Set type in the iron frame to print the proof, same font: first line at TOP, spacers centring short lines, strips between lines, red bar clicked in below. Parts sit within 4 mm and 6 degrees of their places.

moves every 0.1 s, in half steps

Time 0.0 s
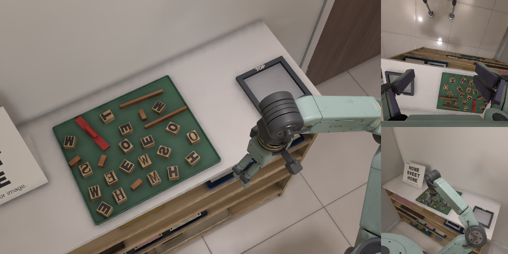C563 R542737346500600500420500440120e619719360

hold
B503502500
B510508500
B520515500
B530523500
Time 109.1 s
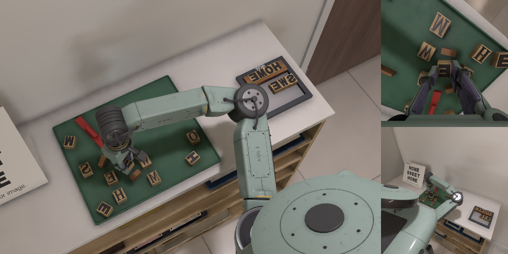C563 R451791371500600500449500414029e537747394

R517482511500516500500
R538488524498538500500
R559488536500558500500
R575488545500572500500
R582488550500582498500
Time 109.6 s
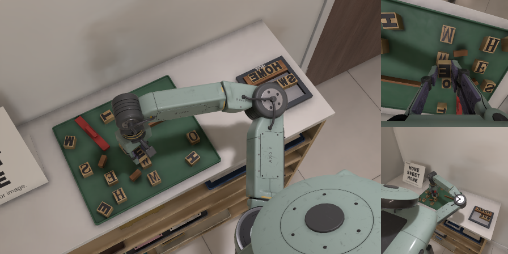C563 R463787378499600500419500441029e551744392

R585490553500584498500e595472473
R585494551500582498500
R587496553500584498500
R582496550500582500500
R585498551500584500500
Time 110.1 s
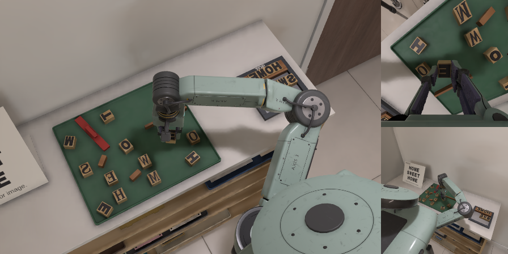C563 R486785392500600500401500517029e575738383

R585498553500584498500
R585500551500584498500
R583502552500582498500e558508467
R585502551500582500500e555516470
R585504551500584500500
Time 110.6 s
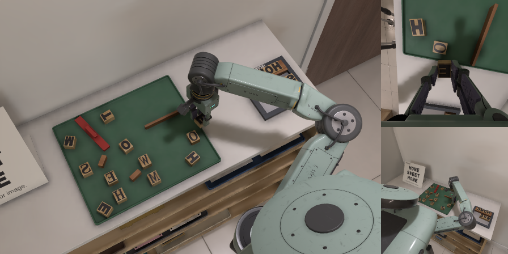C563 R510786406500600499443500582029e593738373

R585504553502584498500
R585506553502584498500
R585506553500584500500e533512474
R587504553500584500500e533524481
R585506551500584498500
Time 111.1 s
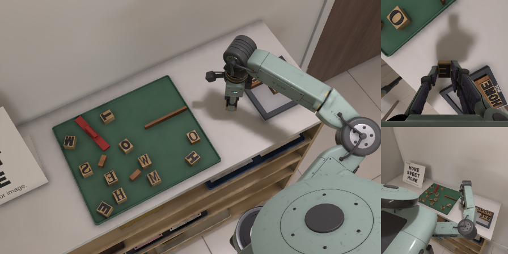C563 R534787420499600499520501598029e603739364

R582506550502582498500
R580504550502580498500
R576504547502576500500
R566504539500564500500
R551504530500550500500
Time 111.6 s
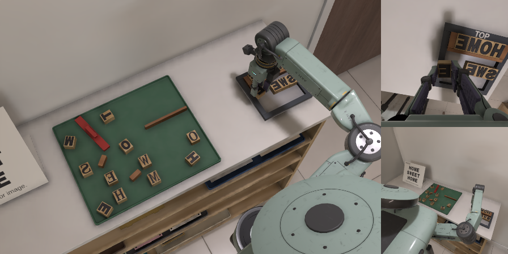C563 R555788433499600499580501560029e606738359

R531502520502532498500
R515502511502516498500
hold
hold
hold
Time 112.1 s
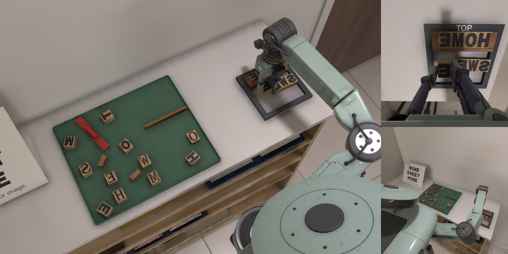C563 R559789436500600500588500547029e606737359

R500516500
R500530500
R500534500
R500526500
R500520500
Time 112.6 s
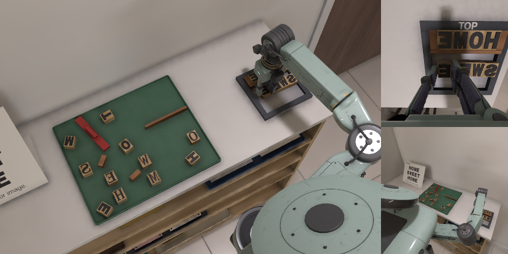C563 R559796436500600500588500547029e607740359

R500514500
hold
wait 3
R502502500
hold
hold
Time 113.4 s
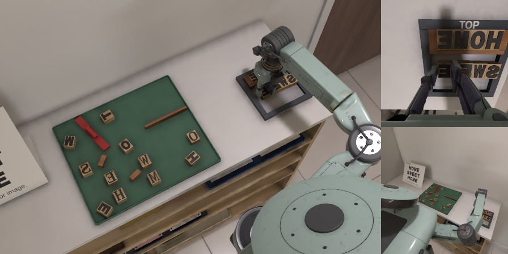C563 R560797436500600500588500547029e608741359

R502502500500500500510
R502502500500500500505
hold
hold
R498492500
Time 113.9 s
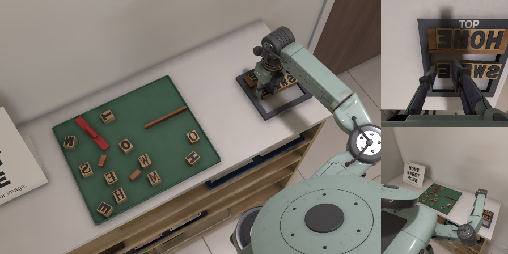C563 R560797436500600500588500547034e608741359

R498476500
R496470499500498500500
R489478498500492500500
R466484495500476500500
R436486489500454500500
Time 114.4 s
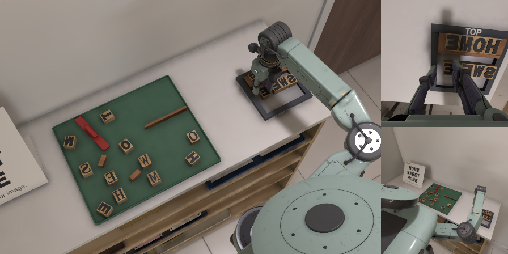C563 R556791435500600500584500554034e606739360

R411488485500436500500
R400490483500426500500
R391490481498420500500
R389490479498418500500
R389494479500418502500
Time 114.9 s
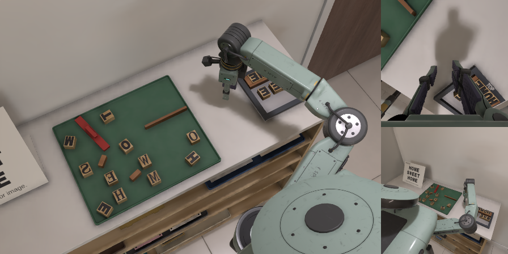C563 R526788430500600500521500598034e596740371

R391496481500420502500
R391498481500420500500
R392500483500422500500
R392500483500422502500
R389502479500418502500
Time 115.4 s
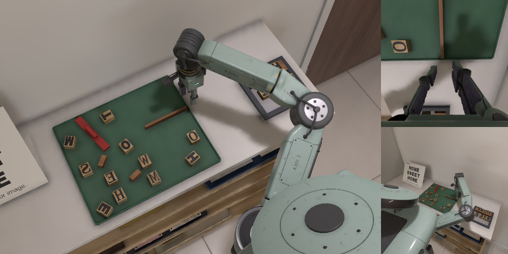C563 R496788425500600500448500585034e577743384

R391504479500418500500
R389504481500420500500
R392504483500420502500
R391504481500420502500
R389506481500420502500
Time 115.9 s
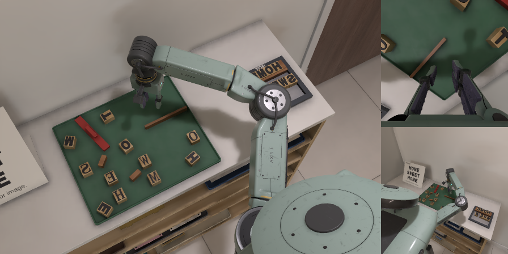C563 R468789420501600499405501532034e552747393

R391506481500420502500
R394506482502420502500
R394504482502422502500
R408504483500432502500
R425504486500444502500
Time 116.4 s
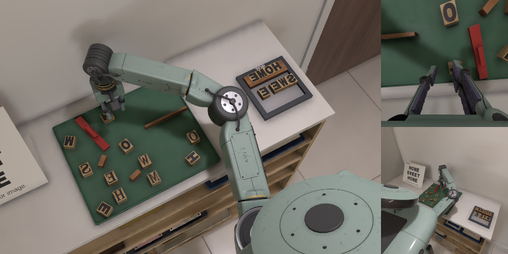C563 R438790415501600499410500456034e524750393

R449504493502462502500
R473504498502480502500
R490502500500492502500
hold
hold
hold
